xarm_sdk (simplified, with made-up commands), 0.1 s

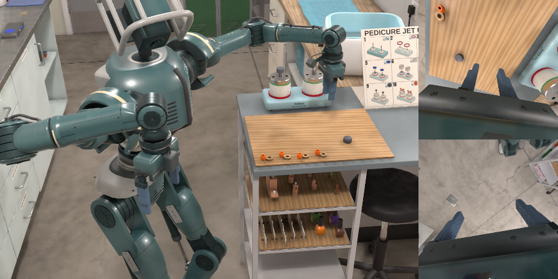R 300 -376 291, 0 0 -100, 0 100 0, 110. L 426 495 151, -1 0 -100, -64 77 0, 39. Base. Camera 873 -1181 1040, -41 74 -53, 89 46 -4
right.set_servo_cartesian([299.6, -375.8, 291.4, -179.8, 0.0, -180.0])
right.set_gripper_position(850)
left.set_servo_cartesian([425.8, 495.0, 150.9, 179.8, -0.6, -140.1])
left.set_gripper_position(299)
base.move(0.0, 0.0, 0.0)

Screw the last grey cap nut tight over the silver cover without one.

right.set_servo_cartesian([299.4, -375.9, 291.4, -179.8, 0.0, -180.0])
left.set_servo_cartesian([466.1, 473.7, 137.9, 180.2, -0.2, -130.6])
base.move(-0.1, 0.1, 0.0)
